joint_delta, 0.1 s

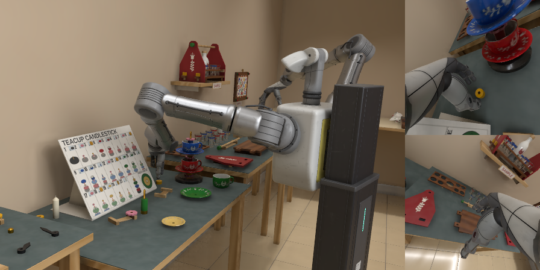R joints 7 145 -31 107 -22 29 156, 502 -487 331, 0 0 -100, 100 0 0, 104, tips 9 -10 133, 25 112 135, 7 113 135, -11 113 131. L joints 93 53 -112 103 65 -21 43, 695 112 48, 0 0 -100, -70 72 0, 50, tips 13 -17 134, 26 -84 136, 7 -84 135, -11 -44 72. Torso joints 557. Base. Camera -585 1363 570, 63 -76 -19, -76 -65 5

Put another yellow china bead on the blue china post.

R499500501500500500500500 L490497504495489500504494t501496500i500504500m500504500r500500499 B500500500
